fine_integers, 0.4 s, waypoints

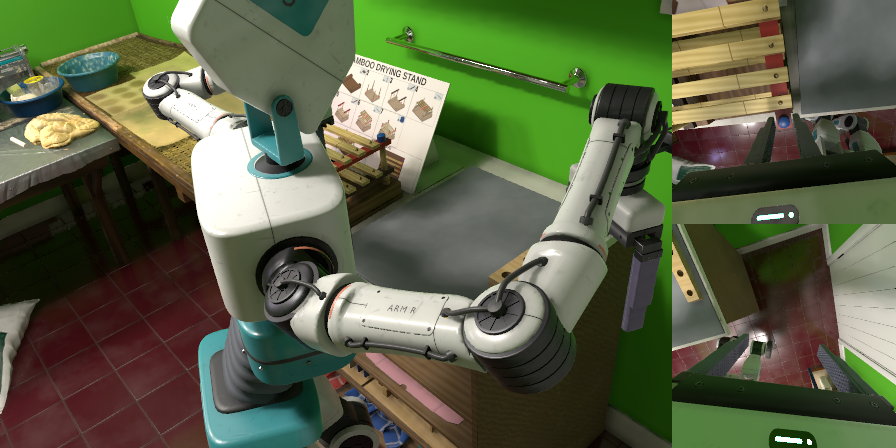R 439 -301 318, 0 0 -100, 0 -100 0, 128. L 186 434 195, 0 0 -100, 44 -90 0, 33. Base. Camera 1 -882 923, 13 82 -56, 96 -24 -13
43881,-30055,31848,-31408,22,10,12800,18584,43400,19472,30548,7127,22,3307,0,0,0

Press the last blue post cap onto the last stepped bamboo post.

43904,-30054,31785,-31408,18,10,12800,21101,41561,25727,30560,7031,-16,7307,-38,-1,-4
